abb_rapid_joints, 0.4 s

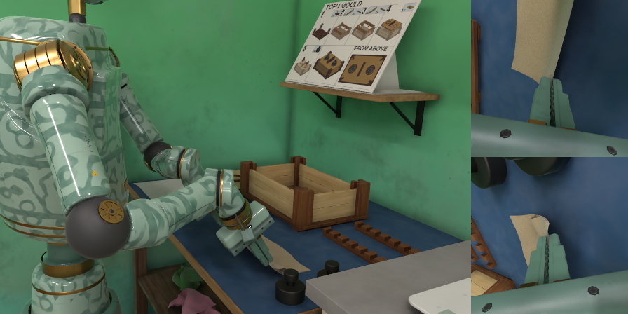R joints 28 46 -49 115 48 -75 -33, 466 -200 861, 52 19 -83, -78 -28 -55, 2. L joints 36 2 -73 100 47 -136 49, 399 -12 863, 52 18 -83, -78 -28 -55, 2. Torso joints 371. Base. Camera 281 -1098 1307, 12 96 -23, 99 -12 2
T_ROB_R: MoveAbsJ [27.9,45.9,-49.3,114.7,48.5,-75.3,-33.1], vmax, fine, tool0;
T_ROB_R: g_MoveTo 1.9;
T_ROB_L: MoveAbsJ [36.0,2.4,-72.8,99.7,46.9,-135.7,49.4], vmax, fine, tool0;
T_ROB_L: g_MoveTo 2.0;
Set_torso [371.4];
Set_base [0.0,0.0,0.0];

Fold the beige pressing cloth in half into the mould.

T_ROB_R: MoveAbsJ [35.4,43.6,-48.5,115.6,57.5,-86.0,-29.7], vmax, fine, tool0;
T_ROB_R: g_MoveTo 0.9;
T_ROB_L: MoveAbsJ [37.3,1.5,-65.1,103.6,53.9,-144.7,47.5], vmax, fine, tool0;
